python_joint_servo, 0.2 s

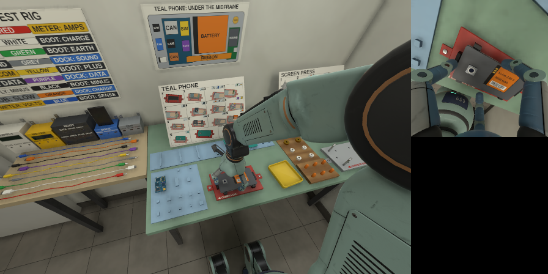R joints -4 3 127 -1 38 95, 334 22 842, -1 0 -100, -1 -100 0, 90, tips 0 -53 146, 46 27 147, -46 27 146. Torso joints 145. Base. Head -14 46. Camera 62 190 1396, 68 -17 -72, -25 -97 0
arm.servo_j([-0.064, 0.056, 2.224, -0.019, 0.669, 1.654])
arm.gripper.move(0.090)
arm.move_thumb(0.000, -0.053, 0.146)
arm.move_index(0.046, 0.027, 0.147)
arm.move_middle(-0.046, 0.027, 0.146)
torso.move(0.145)
base.move(0.000, 0.000, 0.000)
head.move(-0.248, 0.798)

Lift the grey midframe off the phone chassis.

arm.servo_j([-0.063, 0.067, 2.231, -0.019, 0.649, 1.654])
head.move(-0.249, 0.798)
